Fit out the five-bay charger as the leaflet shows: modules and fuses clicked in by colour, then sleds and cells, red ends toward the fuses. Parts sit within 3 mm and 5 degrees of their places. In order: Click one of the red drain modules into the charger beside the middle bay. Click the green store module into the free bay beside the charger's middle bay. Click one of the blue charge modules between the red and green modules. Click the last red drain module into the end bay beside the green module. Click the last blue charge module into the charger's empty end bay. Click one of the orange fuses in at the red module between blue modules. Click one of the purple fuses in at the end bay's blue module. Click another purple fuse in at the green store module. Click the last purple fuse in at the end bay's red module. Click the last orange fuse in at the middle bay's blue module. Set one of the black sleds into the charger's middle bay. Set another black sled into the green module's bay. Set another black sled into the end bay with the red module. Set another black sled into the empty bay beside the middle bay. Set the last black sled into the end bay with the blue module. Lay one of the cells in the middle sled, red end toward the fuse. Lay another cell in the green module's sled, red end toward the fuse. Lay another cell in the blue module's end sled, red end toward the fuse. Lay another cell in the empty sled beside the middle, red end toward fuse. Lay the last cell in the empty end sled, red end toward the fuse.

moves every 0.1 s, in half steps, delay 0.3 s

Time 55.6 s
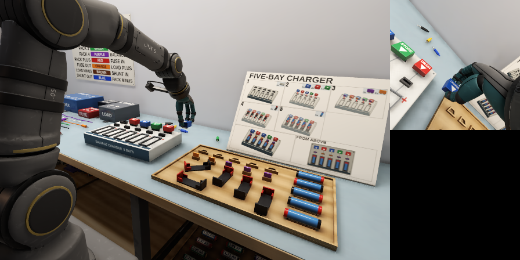C519 R488550428501600500550500586021t512523604i518556605m503557605e446487334

R365500579
R366500581500496500500
R366500581
R365500579
R367506578502498499500
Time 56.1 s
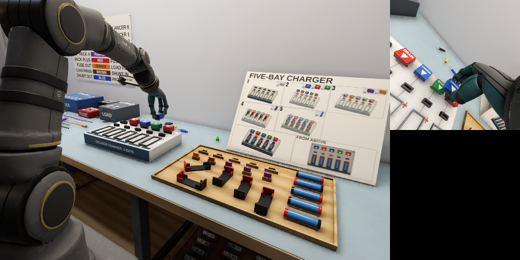C519 R462549444500600500548500587021t512523604i518556605m503557605e442490344

R371514573502496499500
R396530561
R423542544
R457538525
hold
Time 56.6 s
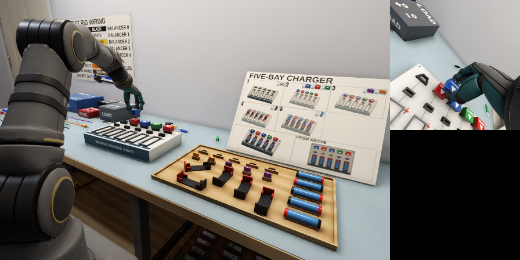C519 R436551459501600500547500588021t512523604i518556605m503557605e434500358

hold
hold
hold
hold
hold
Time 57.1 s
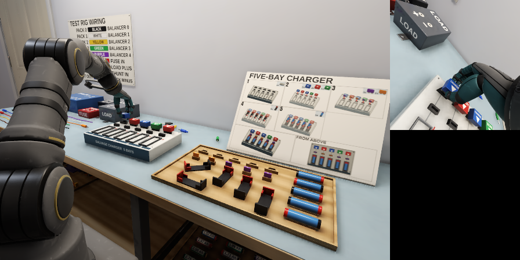C519 R429556463501600500546500589021t512523604i518556605m503557605e432503361

R504498498
hold
Rt503519494
R504498498
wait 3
R501504497501500502500
R500508496504500503500
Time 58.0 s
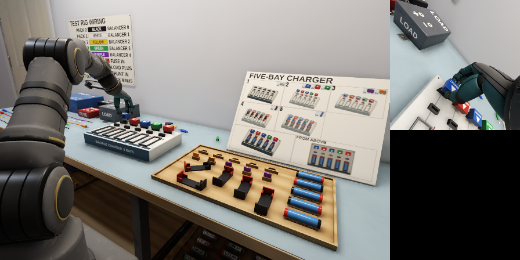C519 R429556463501600500546499589021t513523604i518556605m503557605e432503361

R500512496
R501512497
R502512499501500502500
R502512499
R502510499
hold
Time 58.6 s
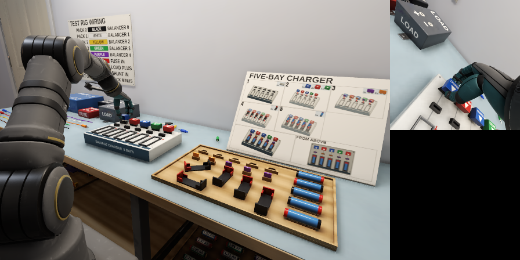C519 R429558463500600502546499589021t513523604i518556605m503557605e432502360

hold
hold
R502510499t503529488i499481493m500490497
R502514499t505539478i499473487m501486494
R502520499t505540478
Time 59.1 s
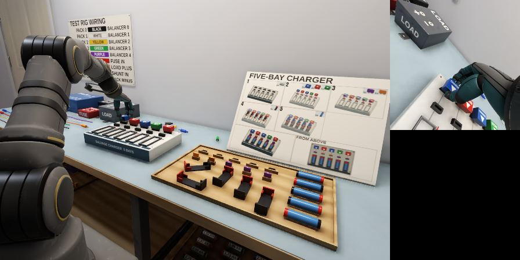C519 R429559463499600502546499589021t513523604i518556605m503556605e432502360

R502526499t505540477i499471486m501484494
R502532499
R503534501
R503536501
R503528501
